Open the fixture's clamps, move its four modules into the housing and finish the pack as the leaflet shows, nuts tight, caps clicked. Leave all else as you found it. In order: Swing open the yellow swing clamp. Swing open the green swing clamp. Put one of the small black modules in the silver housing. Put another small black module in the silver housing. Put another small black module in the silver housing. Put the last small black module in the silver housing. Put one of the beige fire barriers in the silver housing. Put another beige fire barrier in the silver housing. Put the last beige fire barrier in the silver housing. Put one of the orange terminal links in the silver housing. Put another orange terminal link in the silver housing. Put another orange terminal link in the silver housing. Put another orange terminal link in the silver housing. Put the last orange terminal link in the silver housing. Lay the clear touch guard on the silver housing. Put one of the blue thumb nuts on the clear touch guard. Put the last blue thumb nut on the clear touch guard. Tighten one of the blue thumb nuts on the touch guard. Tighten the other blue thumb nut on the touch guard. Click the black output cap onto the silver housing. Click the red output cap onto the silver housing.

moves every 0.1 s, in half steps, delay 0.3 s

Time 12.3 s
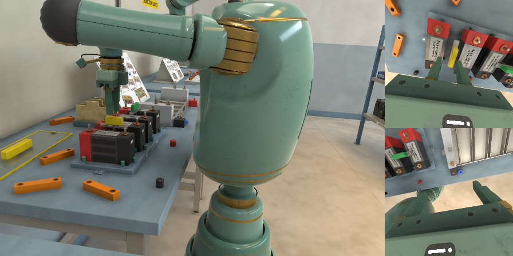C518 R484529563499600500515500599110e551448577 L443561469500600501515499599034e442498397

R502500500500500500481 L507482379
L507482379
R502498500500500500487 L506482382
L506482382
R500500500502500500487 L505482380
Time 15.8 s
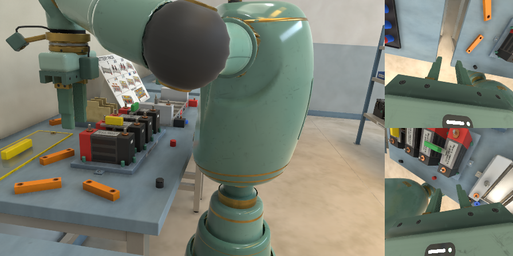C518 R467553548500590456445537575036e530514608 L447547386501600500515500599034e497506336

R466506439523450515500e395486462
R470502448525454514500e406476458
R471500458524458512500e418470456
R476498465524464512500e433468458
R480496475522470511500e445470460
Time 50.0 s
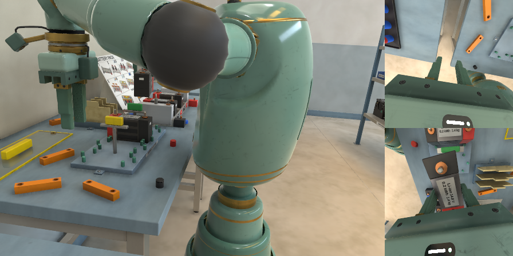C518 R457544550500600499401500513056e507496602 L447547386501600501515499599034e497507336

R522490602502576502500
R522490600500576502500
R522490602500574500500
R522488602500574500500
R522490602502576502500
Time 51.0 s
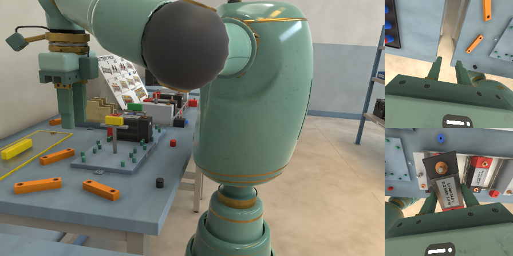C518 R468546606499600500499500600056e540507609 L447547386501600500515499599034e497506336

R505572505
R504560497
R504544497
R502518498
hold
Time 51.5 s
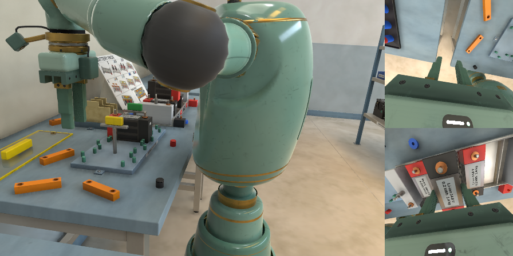C518 R470569612498600501515500599056e543510608 L447547386501600500515500599034e497506336

R500488498500500500500
hold
R500492498
R499504496
R501516496
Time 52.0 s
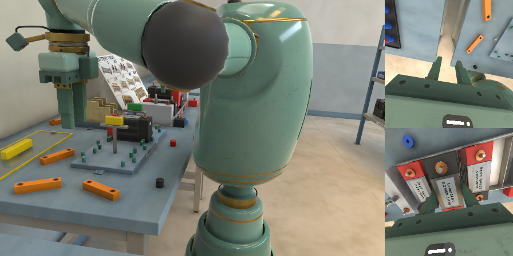C518 R470571612499600500515500599056e543510608 L447547386501600500515500599034e497506336

R502522498
R502524498500502498500
R502520498
R500518500500500500500
R502510498
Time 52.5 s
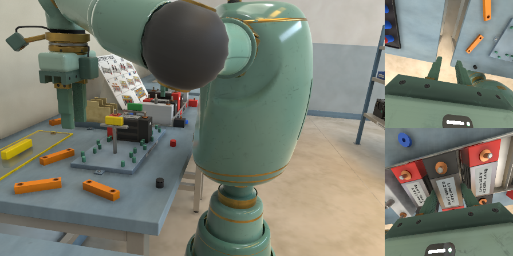C518 R470579612499600500516500599056e542511609 L447547386501600500515500599034e497506336

R502504498
hold
R500498498
hold
hold
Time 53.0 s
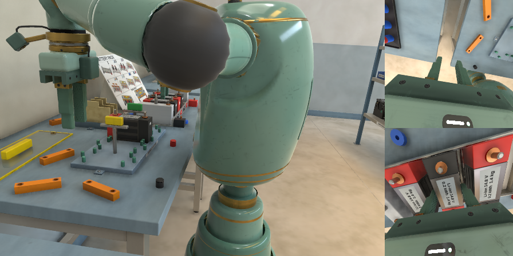C518 R470582612499600500516500599056e541511609 L447547386501600500515499599034e497506336

R500490500
hold
hold
hold
R500500498500500500514
R500500498500500500507
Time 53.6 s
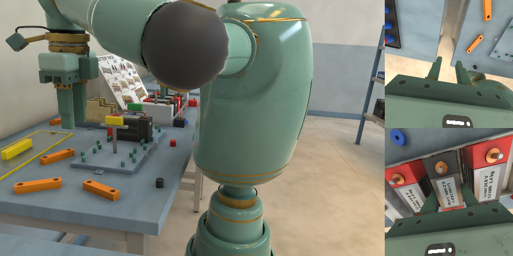C518 R470582612499600500515500599056e541511609 L447547386501600500515500599034e497506336

hold
hold
R502498500
R502484500
R502466500
R502440498
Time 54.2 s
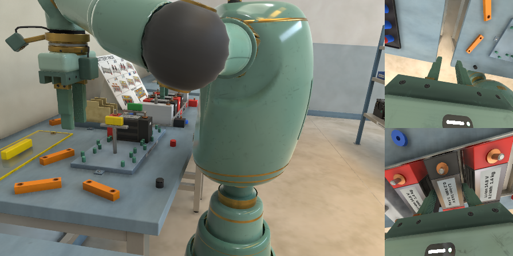C518 R469582612499600500515500599063e541511609 L447547386501600500515499599034e497506336

R499416496500498500500
R494416475500478500500
R488432447500454498500
R483458430500438498500
R481486420498430498500
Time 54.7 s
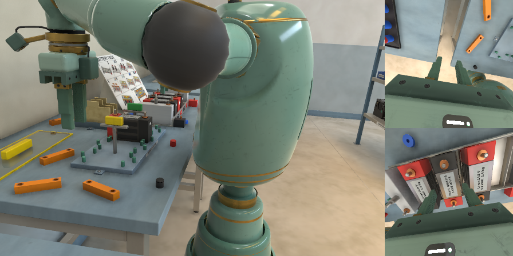C518 R469567611498600500513500599063e543510608 L447547386501600500515500599034e497506336

R483500416498426498500
R483504418498426500500
R483502418498428500500
R483502418500428500500e451484498
R483504418500426500500e446482494
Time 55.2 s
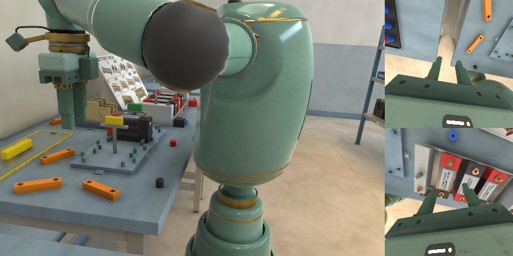C518 R465560590499600500452500588063e534507609 L447547386501600500515500599034e497506336

R483504418498426500500
R483504418498428500500
R481502418498428500500
R483502418498428500500
R483504418498428500500
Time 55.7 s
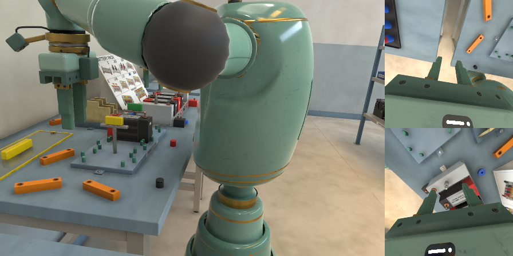C518 R460561567500600500406500535063e519504607 L447547386501600500515500599034e497506336

R483504418500428500500
R481504418500428500497
R481504420498428500500
R483502420496428503500
R483502418498428502500
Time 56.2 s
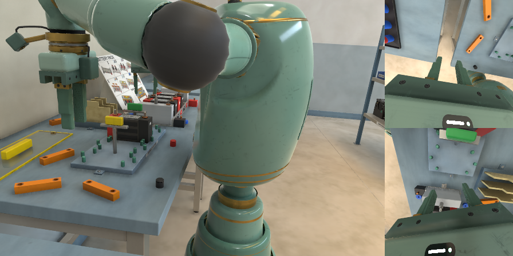C518 R454563542500600501409501459060e499503599 L447547386501600500515500599034e497506336

R481504418498428500500
R482504422498432500500
R485502428498436502500
R487502443498448502500
R491502459498464500500
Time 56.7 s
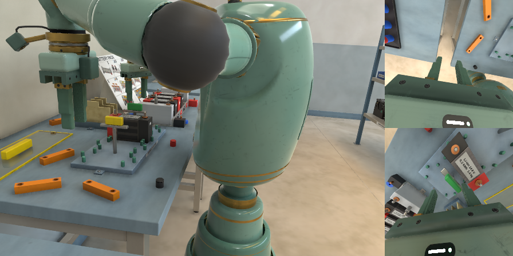C518 R450564519500600500456500410060e481506585 L447547386501600500515500599034e497506336

R495500479498480500500
hold
hold
R502518502500502502500
R502536500
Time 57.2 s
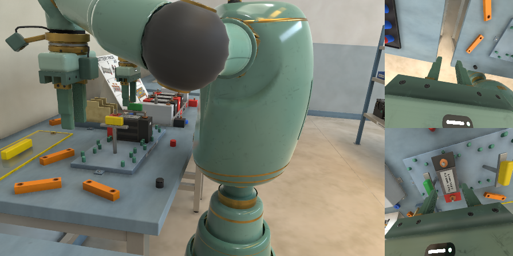C518 R447564510500600500485500401060e474509578 L447547386501600500515499599034e497506336

R502540500
R502536502
R502532502
R502528502
R500528500
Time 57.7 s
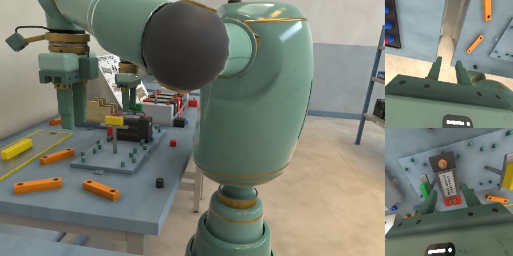C518 R447572510499600500485500401060e474515578 L447547386501600500515499599034e497506336

R500526500
R502518500
R502508500
R502504500
hold
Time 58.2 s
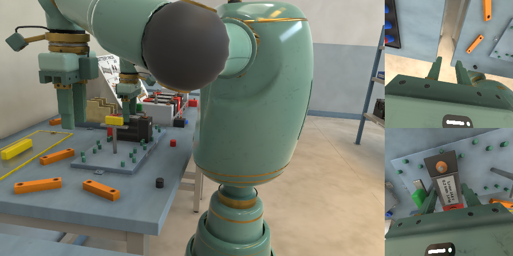C518 R447579510499600500484500401060e475520577 L447547386501600500515499599034e497506336

hold
R500498500500500500484
hold
hold
hold
